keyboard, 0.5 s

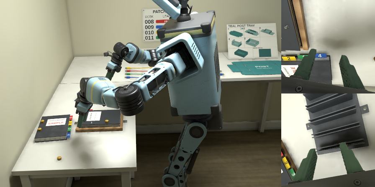R -218 707 1682, -44 90 -5, 32 21 93, 45. L -304 744 1244, -28 96 3, -18 -2 -98, 46. Base. Camera 1692, -1 43 90, 100 2 0

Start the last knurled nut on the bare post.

L> a53 f23 s91 i2 q16 l9
